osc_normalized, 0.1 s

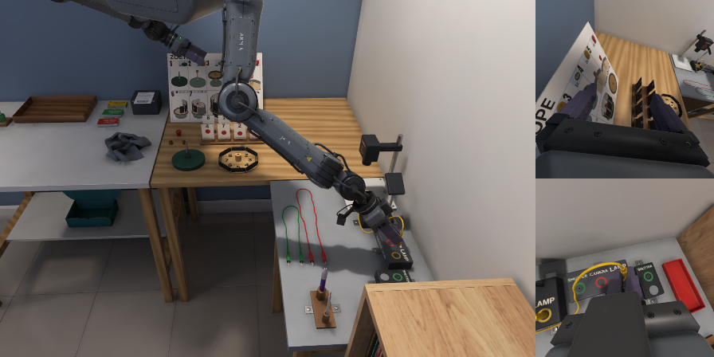R -13 -737 109, 12 -72 -69, -89 -39 24, 10. L 398 218 293, 39 -76 -52, -85 -51 10, 94. Base. Camera -847 -777 897, 69 37 -62, 49 -87 2

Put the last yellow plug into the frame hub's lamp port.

[0.002, -0.008, -0.020, 0.022, -0.097, -0.018, 1.00, 0.000, 0.000, 0.000, 0.000, 0.000, 0.000, -1.00, 0.000, 0.000, 0.000]
